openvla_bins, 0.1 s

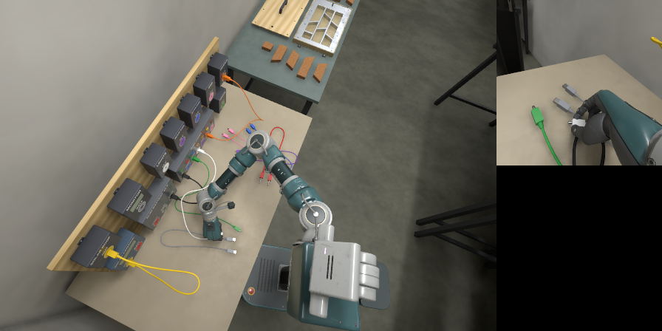R -129 314 1156, 13 38 92, 4 92 -39, 0, tips 15 36 124, 20 59 126, 6 44 66, -9 41 58, -21 40 53. Base. Camera 1211, 9 -39 -91

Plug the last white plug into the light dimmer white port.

128 128 128 128 128 128 0 128 128 128 128 128 128 128 128 127 127 128 128 128 128 127 128 128 128
